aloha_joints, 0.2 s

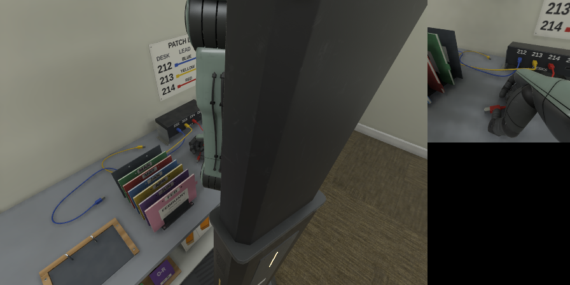R joints 47 -8 93 47 -92 -55, 384 -71 809, -12 49 -86, 96 28 3, 19, tips 22 29 129, 23 82 130, 8 53 90, -13 48 80. Torso joints 753. Base. Camera -260 237 1552, 63 -39 -67, -53 -85 0
[0.822, -0.133, 1.624, 0.828, -1.599, -0.960, 0.16, 0.022, 0.029, 0.129, 0.023, 0.082, 0.130, 0.008, 0.053, 0.090, -0.013, 0.048, 0.080, 0.753, 0.000, 0.000, 0.000]

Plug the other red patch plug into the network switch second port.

[0.829, -0.151, 1.721, 0.825, -1.616, -0.885, 0.11, 0.022, 0.033, 0.129, 0.023, 0.078, 0.130, 0.008, 0.053, 0.090, -0.013, 0.048, 0.080, 0.753, 0.000, 0.000, 0.000]
